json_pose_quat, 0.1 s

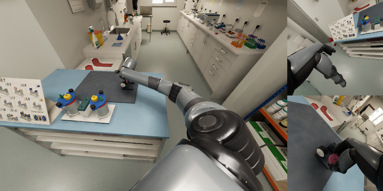R 730 -375 120, 1 0 -100, 90 -44 1, 35, tips 16 20 124, 26 71 125, 6 72 125, -13 41 58. L 371 481 404, 0 0 -100, -100 0 0, 96, tips 17 13 122, 29 -106 123, 6 -107 125, -18 -107 121. Base. Head -38 45. Camera 114 -51 629, 56 -44 -71, -62 -79 0
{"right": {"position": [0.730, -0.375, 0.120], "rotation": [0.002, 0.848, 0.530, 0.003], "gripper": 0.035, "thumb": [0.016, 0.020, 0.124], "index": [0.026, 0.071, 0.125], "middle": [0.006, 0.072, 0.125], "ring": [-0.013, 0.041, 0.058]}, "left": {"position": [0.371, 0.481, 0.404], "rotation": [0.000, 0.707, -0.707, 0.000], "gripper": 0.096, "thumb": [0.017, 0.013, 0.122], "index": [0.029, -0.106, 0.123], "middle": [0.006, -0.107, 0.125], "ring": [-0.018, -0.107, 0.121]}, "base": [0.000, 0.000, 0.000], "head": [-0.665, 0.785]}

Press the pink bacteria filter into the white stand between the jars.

{"right": {"position": [0.731, -0.334, 0.149], "rotation": [-0.001, 0.842, 0.539, 0.003], "gripper": 0.020, "thumb": [0.018, 0.039, 0.119], "index": [0.025, 0.062, 0.122], "middle": [0.006, 0.063, 0.121], "ring": [-0.013, 0.041, 0.057]}, "head": [-0.663, 0.785]}
